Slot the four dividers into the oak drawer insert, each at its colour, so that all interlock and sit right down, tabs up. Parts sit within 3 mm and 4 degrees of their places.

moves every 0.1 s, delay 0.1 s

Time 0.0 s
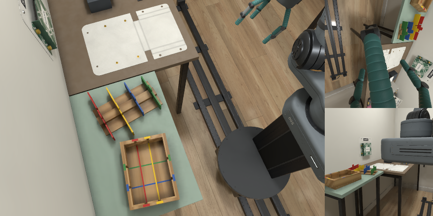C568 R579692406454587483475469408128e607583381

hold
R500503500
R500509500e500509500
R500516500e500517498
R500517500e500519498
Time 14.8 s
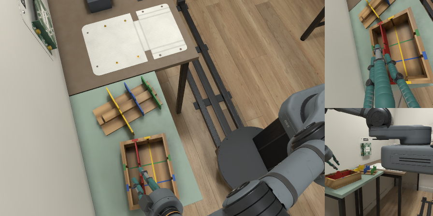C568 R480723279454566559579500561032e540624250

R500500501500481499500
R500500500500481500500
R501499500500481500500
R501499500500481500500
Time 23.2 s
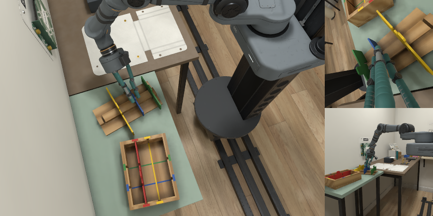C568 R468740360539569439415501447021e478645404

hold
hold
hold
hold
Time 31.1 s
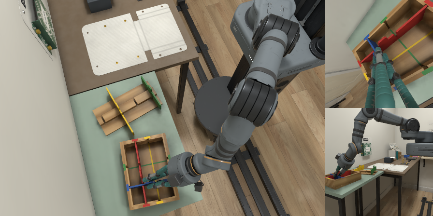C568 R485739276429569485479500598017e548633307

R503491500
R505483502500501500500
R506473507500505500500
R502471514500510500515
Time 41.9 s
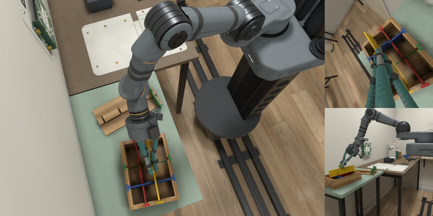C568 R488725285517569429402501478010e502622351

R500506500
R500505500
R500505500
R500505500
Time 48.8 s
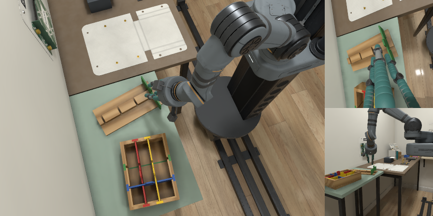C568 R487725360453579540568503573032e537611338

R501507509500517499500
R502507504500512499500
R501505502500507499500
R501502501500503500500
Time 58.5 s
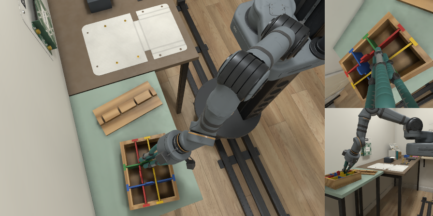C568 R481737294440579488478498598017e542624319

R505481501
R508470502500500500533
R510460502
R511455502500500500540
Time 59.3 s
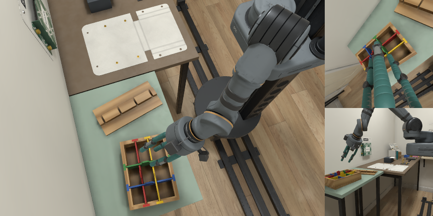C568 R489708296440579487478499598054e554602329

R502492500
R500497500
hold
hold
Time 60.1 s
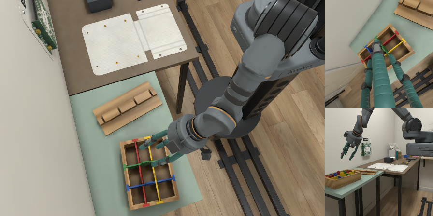C568 R489705296440579488478498598060e556599331

hold
hold
hold
hold
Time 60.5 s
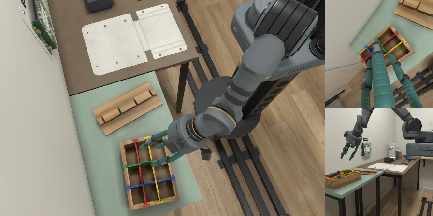C568 R489705296440579488478498598060e556599331

done
